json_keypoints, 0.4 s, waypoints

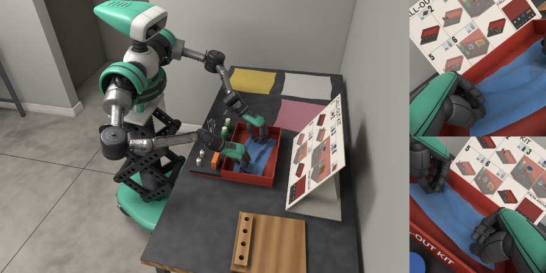R 560 -271 30, 18 15 -97, 97 16 20, 4, tips 15 37 124, 21 57 125, 4 57 125, -12 57 121, -27 59 110. L 609 -115 29, 17 -15 -97, -96 19 -20, 5, tips 15 -37 124, 21 -57 126, 4 -57 125, -12 -58 121, -27 -60 110. Base. Camera 722 -1254 975, -23 74 -63, 96 26 -5
{"right": {"points": [538.7, -288.8, 146.4, 548.7, -272.5, 27.3, 572.3, -268.6, 32.4], "thumb": [14.8, 37.4, 124.3], "index": [20.8, 57.0, 125.0], "middle": [4.0, 56.8, 125.0], "ring": [-12.4, 57.2, 121.3], "little": [-27.4, 59.3, 109.6]}, "left": {"points": [588.8, -96.3, 146.1, 597.6, -112.5, 26.9, 621.3, -117.1, 31.9], "thumb": [15.0, -37.1, 124.1], "index": [20.9, -56.7, 125.7], "middle": [3.9, -56.8, 125.1], "ring": [-12.2, -57.8, 121.5], "little": [-27.1, -59.7, 109.6]}, "base": [0.0, 0.0, 0.000]}

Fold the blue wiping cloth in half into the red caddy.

{"right": {"points": [539.7, -288.7, 142.5, 548.5, -272.5, 23.1, 574.0, -268.4, 28.5], "thumb": [15.3, 36.2, 124.5], "index": [20.7, 57.1, 125.0], "ring": [-12.4, 57.1, 121.3], "little": [-27.2, 60.1, 109.6]}, "left": {"points": [589.7, -97.1, 142.5, 598.0, -113.1, 23.2, 622.7, -117.9, 28.3], "thumb": [14.7, -36.4, 124.3], "index": [20.8, -56.7, 125.7], "ring": [-12.2, -57.7, 121.5]}, "base": [0.2, 0.0, 0.000]}
